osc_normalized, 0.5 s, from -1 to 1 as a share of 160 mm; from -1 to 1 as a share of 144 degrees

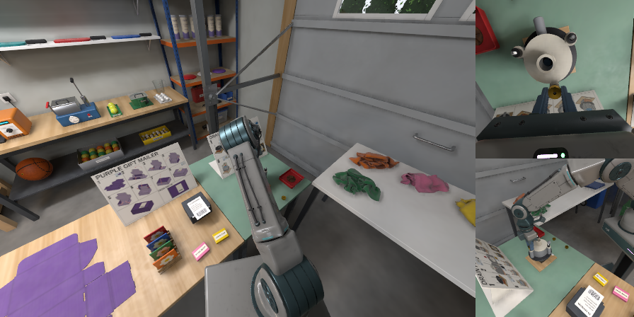R 664 -61 156, 1 0 -100, -33 94 0, 24. Base. Camera 5 135 822, 72 -13 -68, -18 -98 0

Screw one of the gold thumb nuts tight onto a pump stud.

[0.000, -0.004, 0.000, 0.000, 0.000, 0.005, 0.38, 0.000, 0.000, 0.000]
